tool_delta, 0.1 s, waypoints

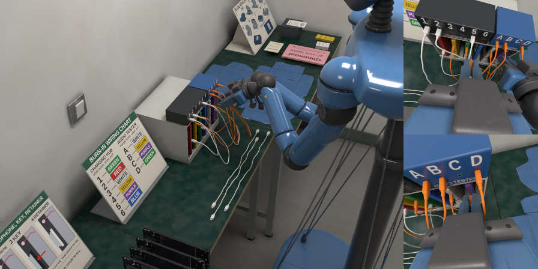R 81 1225 1822, -70 65 32, 42 0 91, 8. L 88 1145 1670, -70 64 32, 41 0 91, 8. Base. Camera 1395, 0 62 79, 100 1 0

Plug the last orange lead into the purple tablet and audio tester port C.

R505500503500500500492 L500500500501499500492 B501500500
